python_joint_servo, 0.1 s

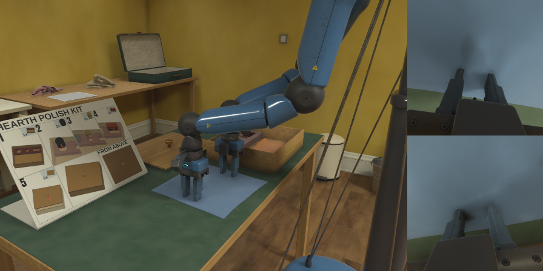R joints -47 25 45 0 -69 -39, 399 128 773, 1 1 -100, 100 -6 1, 37. L joints 21 2 76 0 -79 -114, 412 340 773, 0 0 -100, -100 6 0, 34. Torso joints 790. Base. Camera -99 1052 1245, 52 -80 -31, -84 -55 -1
right.servo_j([-0.823, 0.432, 0.785, 0.000, -1.211, -0.686])
right.gripper.move(0.037)
left.servo_j([0.360, 0.041, 1.332, 0.000, -1.372, -1.991])
left.gripper.move(0.034)
torso.move(0.790)
base.move(0.000, 0.000, 0.000)

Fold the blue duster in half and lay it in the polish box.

right.servo_j([-0.826, 0.447, 0.750, 0.000, -1.196, -0.681])
right.gripper.move(0.034)
left.servo_j([0.361, 0.048, 1.312, -0.008, -1.363, -1.996])
torso.move(0.789)
